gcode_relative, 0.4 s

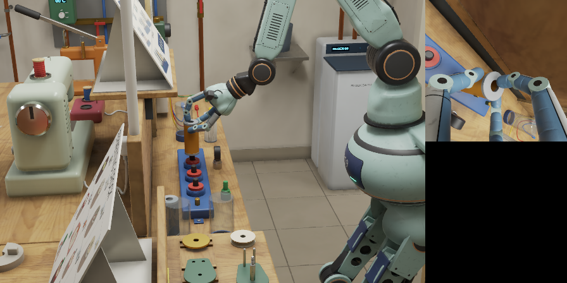R 521 -63 137, 78 -15 -61, 15 -90 41, 30, tips 0 -29 146, 8 5 139, -26 15 146. Base. Camera 603 1614 747, -8 -93 -37, -100 9 -2

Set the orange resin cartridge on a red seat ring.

G91 G1 X-0.2 Y0.0 Z-9.8 A0.0 B0.0 C0.0 S14.8
